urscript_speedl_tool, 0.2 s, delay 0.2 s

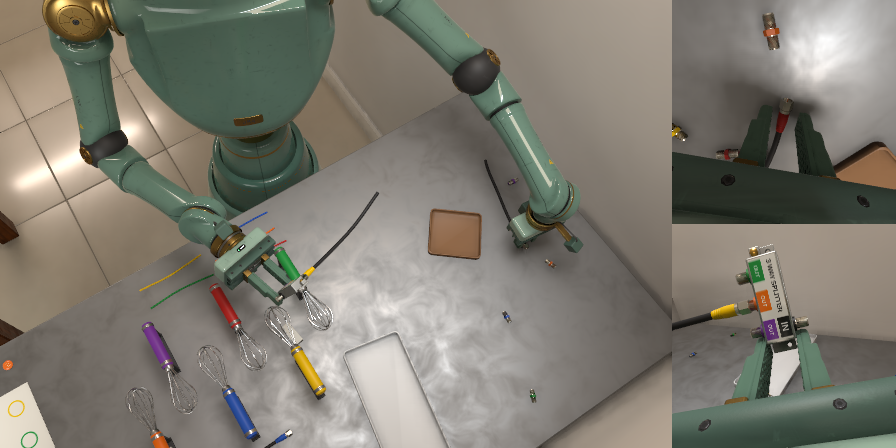R -98 1113 355, 74 2 -67, -65 -19 -73, 25. L 409 1312 539, 0 100 1, -90 1 -44, 24. Base. Camera 1337, 0 92 40, 100 0 0

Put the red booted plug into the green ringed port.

speedl(in_tool([0.000, 0.000, 0.000, 0.00, 0.00, 0.00]), a=5) # right
rq_move(255) # right
speedl(in_tool([0.000, 0.000, 0.002, 0.00, 0.00, 0.00]), a=5) # left
rq_move(199) # left
set_base([0.000, 0.000, 0.00])
